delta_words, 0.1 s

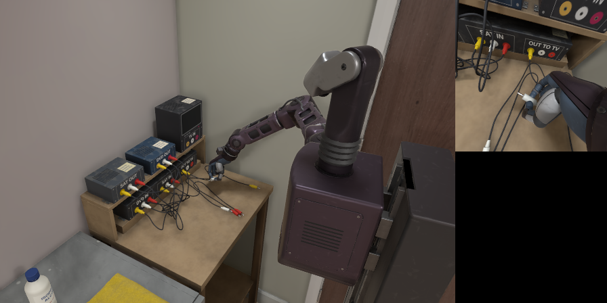R -30 758 1037, -10 90 -43, -62 29 73, 1, tips 15 29 89, 15 47 91, 5 38 53, -9 36 47, -18 35 43. Base. Camera 1619, 1 51 86, 100 -3 0

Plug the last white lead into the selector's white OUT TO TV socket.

R left 15 down 1 away 33 tipnear 3 cw 27 close 1t502512494i503488493m500500500r500500500l501499501 B500500500
